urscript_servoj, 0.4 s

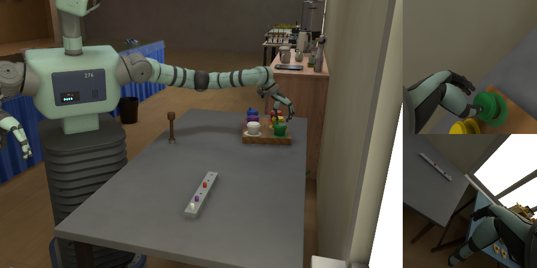R joints 56 72 -22 115 107 -91 43, 509 -241 214, 0 0 -100, 82 57 1, 81, tips 13 -10 103, 18 89 104, 3 90 105. L joints -4 71 37 69 78 -79 38, 357 767 107, 0 0 -100, -67 -75 0, 30, tips 11 -17 104, 20 -60 106, 5 -60 105. Torso joints 188. Base. Camera 1475 -204 575, -83 43 -35, 46 89 0
servoj([0.9704, 1.2536, -0.3821, 2.0144, 1.8639, -1.5946, 0.7503]) # right
rq_move(0) # right
set_thumb([0.013, -0.010, 0.103]) # right
set_index([0.018, 0.089, 0.104]) # right
set_middle([0.003, 0.090, 0.105]) # right
servoj([-0.0675, 1.2367, 0.6438, 1.2065, 1.3549, -1.3750, 0.6698]) # left
rq_move(160) # left
set_thumb([0.011, -0.017, 0.104]) # left
set_index([0.020, -0.060, 0.106]) # left
set_middle([0.005, -0.060, 0.105]) # left
set_torso([0.188])
set_base([0.000, 0.000, 0.0000])

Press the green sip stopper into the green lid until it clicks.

servoj([0.9919, 1.2447, -0.3966, 2.0097, 1.8630, -1.6070, 0.7634]) # right
servoj([-0.0449, 1.2142, 0.6161, 1.1764, 1.3244, -1.3312, 0.6389]) # left
rq_move(166) # left
set_thumb([0.013, -0.020, 0.105]) # left
set_torso([0.187])
set_base([0.000, 0.000, -0.0003])
